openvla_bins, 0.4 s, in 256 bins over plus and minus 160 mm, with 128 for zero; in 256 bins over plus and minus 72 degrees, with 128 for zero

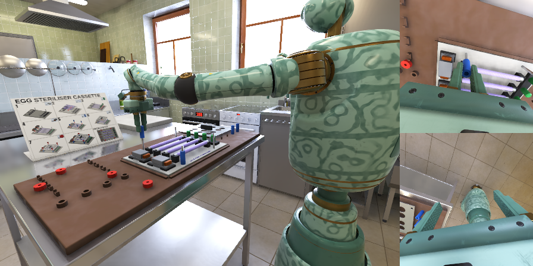R 484 -227 1226, 3 97 25, 100 -2 -2, 110. L -242 -19 820, 2 97 26, 60 -22 77, 17. Base. Camera 323, -3 -97 -26

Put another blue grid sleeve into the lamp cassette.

128 128 128 128 128 128 255 129 131 131 126 128 129 0 128 128 128
